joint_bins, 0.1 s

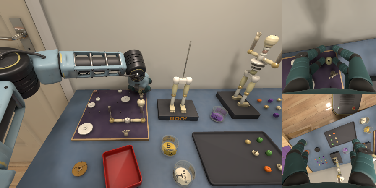R joints 162 45 -125 85 -45 116 125, 381 -281 298, 0 0 -100, 0 100 0, 112, tips 19 -66 131, 19 66 131, -19 66 131, -19 -66 131. L joints 113 40 -114 92 -106 64 -22, 638 211 35, 58 11 -81, 18 -98 0, 16, tips 19 16 131, 19 -16 130, -19 -17 131, -19 17 131. Torso joints 448. Base. Head 20 37. Camera 135 29 402, 75 27 -61, 34 -94 0

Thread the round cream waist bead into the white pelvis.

128 128 128 128 128 128 128 255 128 128 128 128 128 128 128 128 128 128 128 128 128 128 128 128 128 128 128 20 128 126 128 128 132 127 128 132 127 128 124 127 128 128 128 128 128 128
